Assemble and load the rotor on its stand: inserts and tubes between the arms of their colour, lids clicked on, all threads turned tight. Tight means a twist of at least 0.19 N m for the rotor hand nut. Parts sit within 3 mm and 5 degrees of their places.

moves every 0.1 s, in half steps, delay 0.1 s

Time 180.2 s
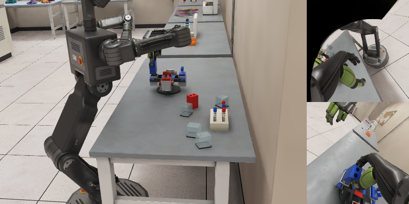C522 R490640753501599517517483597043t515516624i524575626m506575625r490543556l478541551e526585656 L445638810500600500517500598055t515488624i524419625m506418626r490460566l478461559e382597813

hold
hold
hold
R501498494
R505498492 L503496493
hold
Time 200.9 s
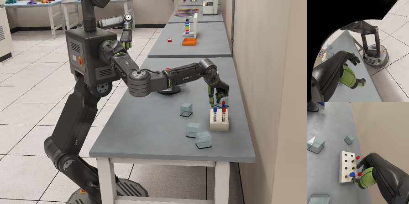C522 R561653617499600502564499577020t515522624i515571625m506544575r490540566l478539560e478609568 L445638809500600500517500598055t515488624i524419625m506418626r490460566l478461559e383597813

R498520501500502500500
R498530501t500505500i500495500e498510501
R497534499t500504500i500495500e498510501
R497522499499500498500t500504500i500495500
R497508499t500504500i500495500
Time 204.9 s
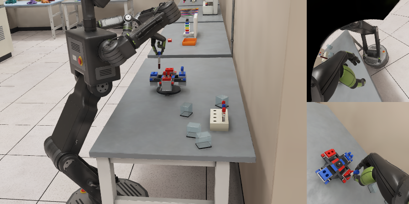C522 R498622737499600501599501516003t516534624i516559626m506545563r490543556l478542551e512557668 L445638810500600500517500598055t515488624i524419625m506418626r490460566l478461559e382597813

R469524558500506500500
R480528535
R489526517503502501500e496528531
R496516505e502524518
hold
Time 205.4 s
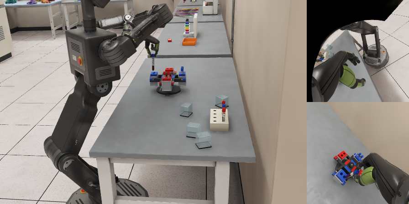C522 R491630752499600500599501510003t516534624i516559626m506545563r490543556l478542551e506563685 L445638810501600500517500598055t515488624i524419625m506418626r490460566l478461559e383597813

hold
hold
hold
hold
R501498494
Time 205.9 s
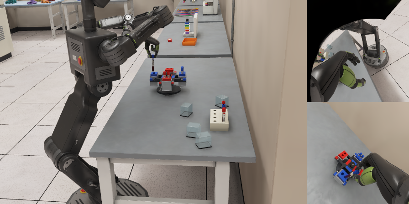C522 R491630752499600501600501510003t516534624i516559626m506545563r490543556l478542551e506564686 L445638809501600500517500598055t515488624i524419625m506418626r490460566l478461559e382597813

R502498492
hold
R499498496499502498500
hold
R499498498500500500500
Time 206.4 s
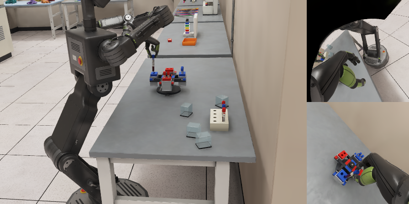C522 R491630751499600501600501509003t516534624i516559626m506545563r490543556l478542551e506564685 L445638809500600500517500598055t515488624i524419625m506418626r490460566l478461559e383597813

R498500497501500497500
R497502495500500493500e497508509
R495504496502500492500e499516513
R496508498e504522509
R498514497e505524508
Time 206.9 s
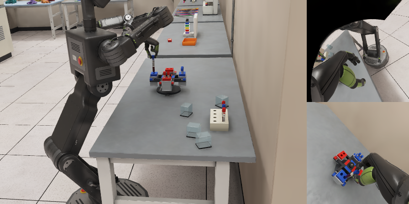C522 R491631751503600501600497509003t516534624i516559626m506545563r490543556l478542551e506565687 L445638809500600500517500598055t515488624i524419625m506418626r490460566l478461559e383597813

R499520496e508530509
R499526496e509538511
R499536496e513548508
R499540496e511554510
R499540498e508556512
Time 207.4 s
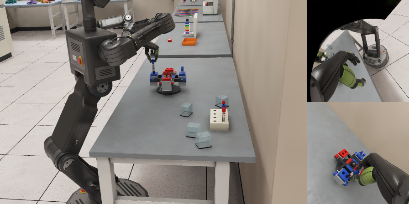C522 R491638751503600501600496509003t516534624i516559626m506545563r490543556l478542551e509575688 L445638810501600500517500598055t515488624i524419625m506418626r490460566l478461559e383597813

R499538498e507556510
R498534497e508554505
R499528496e503546505
R499520496e501536504
R499510498e501524502
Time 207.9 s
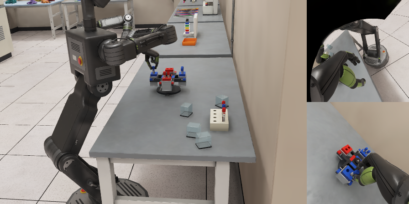C522 R490649751503600501600497509003t516534624i516559626m506545563r490543556l478542551e511589690 L445638810501600500517500598055t515488624i524419625m506418626r490460566l478461559e382597813

R498504497t502512496i501487495e498512504
Re498506504
hold
hold
hold
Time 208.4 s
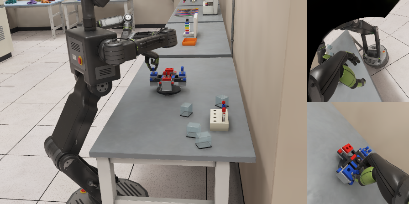C522 R490650751503600501600496509003t517533624i516559625m507545563r490543556l478542551e511592690 L445638810501600500517500598055t515488624i524419625m506418626r490460566l478461559e382597813

hold
Rt500508498i501492498
R501496497t500502500i500498500
Rt500498500i500501500
R501494497t500496500i500503500
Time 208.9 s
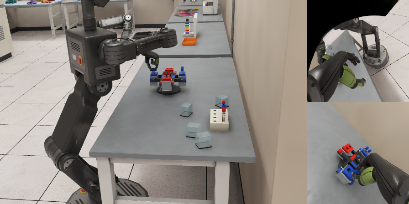C522 R491650751503600501600496509005t517533624i515560626m507545563r490543556l478542551e511592690 L445638810500600500517500598055t515488624i524419625m506418626r490460566l478461559e382597813

R499478496t500494499i500507499m500500501r500499501l500500501
R502464489t499490500i499511500m500499505r500498504l500499504e501474494
R518464465t499493500m500499504l500499503e511448473
R538472437m500499507r500499506l501498505e525430443
R553480413t499499500i500501500m500500506r500499505l500500503e538448416
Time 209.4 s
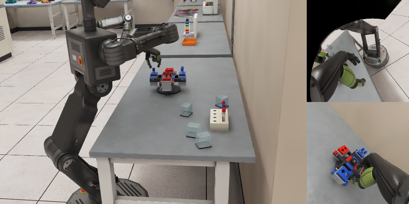C522 R493644746504600502600496509020t516523624i515571626m507544567r490541559l478541554e513586686 L445638810501600500517500598055t515488624i524419625m506418626r490460566l478461559e382597813

R560486399498500501500m500500503r500500504l500500503e546488398
R561490396m500500502r500500502l500500502
R562492397498500501500m500500502r500500502
R560494399
R561496396498500501500m500500502l501500501
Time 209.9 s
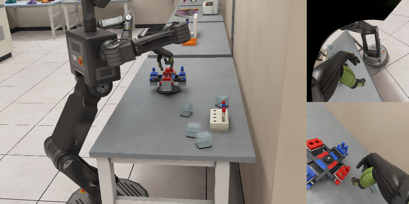C522 R511641720503600501600497509020t515522624i515571626m507543573r490540565l478540558e525580657 L445638809501600500517500598055t515488624i524419625m506418626r490460566l478461559e383597813

R562496393r500500501e500506361
R563496395l501499501e486504361
R563498395501502502500e471512361
R563498395499502503500
R561498396
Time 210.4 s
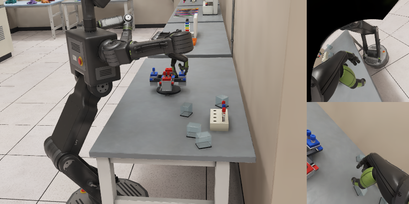C522 R529641691502600501600498509020t515522624i515571626m507543574r490540566l479539560e524582618 L445638809501600500517500598055t515488624i524419625m506418626r490460566l478461559e382597813

R563500395
R562500397500500500500
R564502396
R563504395
R561504396498500501500
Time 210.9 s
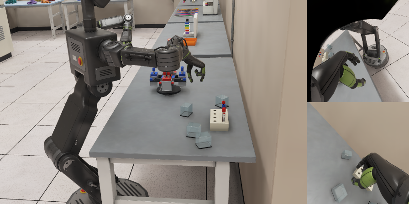C522 R547641663501600501600499509020t515522624i515571626m507543574r490540566l479539560e507592587 L445638809500600500517500598055t515488624i524419625m506418626r490460566l478461559e382597813

R561506396
R559510400
R556514406
R552516411500502500500
R543520424
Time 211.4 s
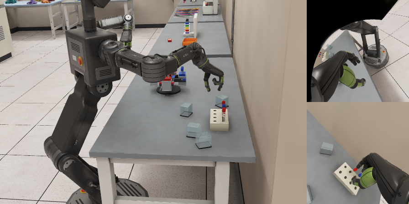C522 R564645636500600500600500509020t515522624i515571626m507543574r490540566l479539560e492597574 L445638809500600500517500598055t515488624i524419625m506418626r490460566l478461559e383597813

R534524439
R521528460e492508498
R514526477e496506501
R505514490e498504501
hold
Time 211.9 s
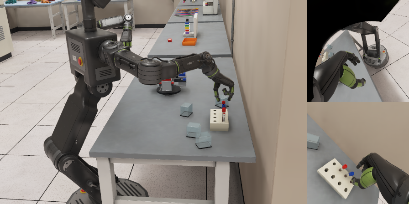C522 R572651624500600501600500508020t515522624i515571626m507543574r490540566l479539560e489599572 L445638809500600500517500598055t515488624i524419625m506418626r490460566l478461559e383597813

hold
hold
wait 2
R497498502
hold
R497498502
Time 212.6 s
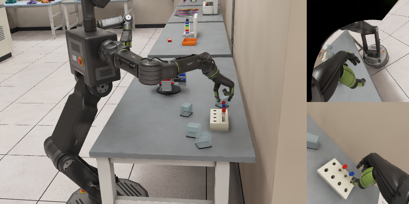C522 R572652624500600500600500508020t515522624i515571626m507543574r490540566l479539560e489599572 L445638809500600500517500598055t515488624i524419625m506418626r490460566l478461559e383597813

hold
hold
R500510500t500505500i500494500
R501526502500498500500
R501536502i500494500
R498536501t500504500i500494500
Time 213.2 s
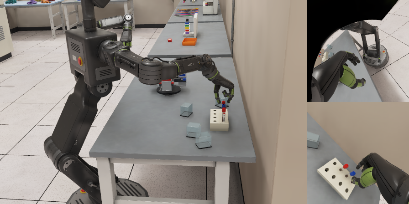C522 R572655625500600500600500508015t515526624i515567626m507543574r490540566l479539560e489599573 L445638809500600500517500598055t515488624i524419625m506418626r490460566l478461559e383597813

R497522499i501494500
R497506499t500504500i501494500
Rt500504500i501494500
Rt500504500i501494500
Rt500502500i500496499
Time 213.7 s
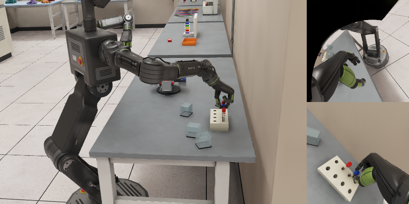C522 R572661625500600500600500509006t515530624i516559626m507543574r490540566l479539560e490599573 L445638809500600500517500598055t515488624i524419625m506418626r490460566l478461559e383597813

Rt501507498i501492497m500500499r500500498l500500499
Rt501512496i502489495m500500497r500500497l500500497
Rt501513496i502488495r500500497l501500497
Rt501514496i502487495m500500497r500500497
R497494499m500500497r500500497l501501497
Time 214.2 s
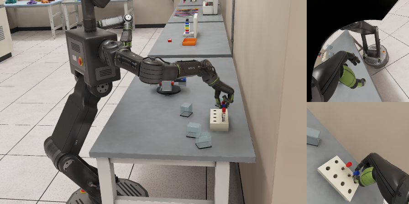C522 R572661625500600500600500509004t515531624i516557625m507543572r490540564l479539557e490599573 L445638809500600500517500598055t515488624i524419625m506418626r490460566l478461559e383597813

R497478499m500500497r500500497
R498454501i502487496m500500497r500500497l500500498
R497428502m500500497r500500497l500500498
R496408505
R491392515t502513496m500500497r500501498l500501498
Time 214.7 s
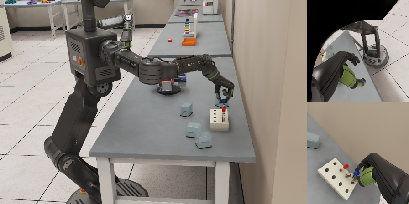C522 R572652625500600501600500509004t515531624i516557626m507544567r490540559l479540554e489599573 L445638809500600500517500598055t515488624i524419625m506418626r490460566l478461559e383597813

R483384528
R473384546
R463394560m500501498r499501499l500501499
R454406576501500502500
R449420586
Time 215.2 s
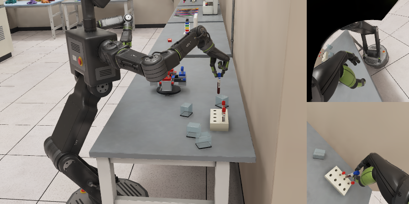C522 R566622634500600500600500509004t515531624i516557626m507544564r490541557l479541552e494596576 L445638809500600500517500598055t515488624i524419625m506418626r490460566l478461559e383597813

R444436597t503513496r500501499e547456543
R441448600e549450549
R438458603e548448555
R435472605e547446565
R434478608e546444575
